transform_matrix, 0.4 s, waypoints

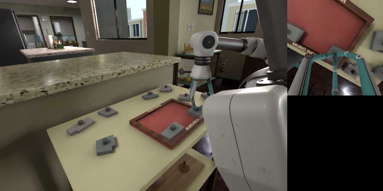R 419 -262 780, 0 0 -100, 15 -99 0, 13, tips 0 -12 198, 12 6 199, -12 7 199. Base. Camera 82 280 1104, 75 -53 -39, -59 -80 -4
matrix: 0.989 0.148 0.000 0.419 0.148 -0.989 0.000 -0.262 0.000 0.000 -1.000 0.780; gripper: 0.013; thumb: 0.000 -0.012 0.198; index: 0.012 0.006 0.199; middle: -0.012 0.007 0.199
base: 0.000 0.000 0.000

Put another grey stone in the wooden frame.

matrix: 0.990 0.140 -0.001 0.419 0.140 -0.990 0.004 -0.265 -0.001 -0.005 -1.000 0.794; gripper: 0.017; thumb: 0.000 -0.013 0.198; index: 0.014 0.008 0.199; middle: -0.014 0.008 0.199
base: 0.000 0.001 0.000
